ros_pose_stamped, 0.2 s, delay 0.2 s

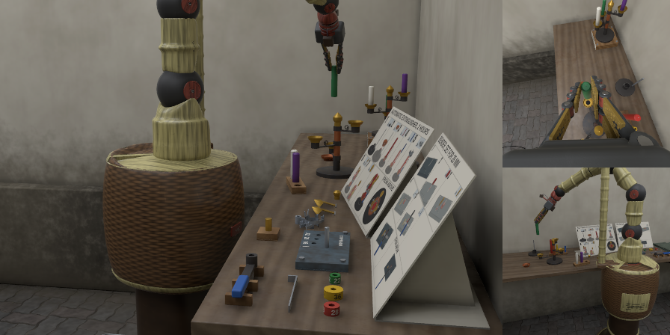R 251 670 365, -9 64 -76, 99 13 0, 20. Camera 945 -1457 499, -42 88 -22, 90 43 -1
pose: {position: {x: 0.2509, y: 0.6702, z: 0.3648}, orientation: {x: -0.618, y: -0.706, z: -0.226, w: 0.262}}
gripper: {position: 0.0204}

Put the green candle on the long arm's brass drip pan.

pose: {position: {x: 0.2513, y: 0.6725, z: 0.2619}, orientation: {x: -0.608, y: -0.713, z: -0.225, w: 0.267}}
gripper: {position: 0.0001}
